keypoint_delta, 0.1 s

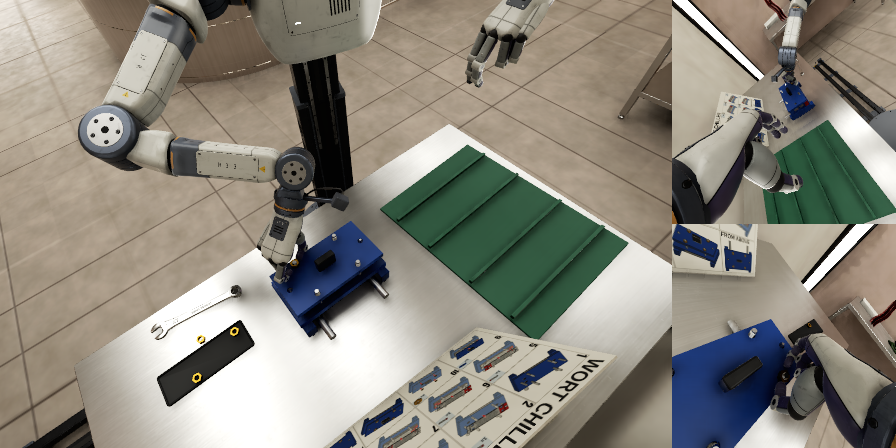R -160 661 358, 0 100 0, -48 0 -88, 14, tips 17 26 107, 18 66 108, 6 44 66, -10 41 59, -22 41 52. L 245 398 609, 0 100 0, 78 0 63, 70, tips 15 -5 125, 24 -89 125, 6 -89 125, -10 -40 66, -22 -40 59. Base. Camera 745, -9 82 57, 99 10 0

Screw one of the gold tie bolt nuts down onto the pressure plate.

R501500500481500508518500491t500500499i499500500m500500506r500500504l501498504 L500500500503499503496499497t500500500i500500500m500499500l500500500 B500500500
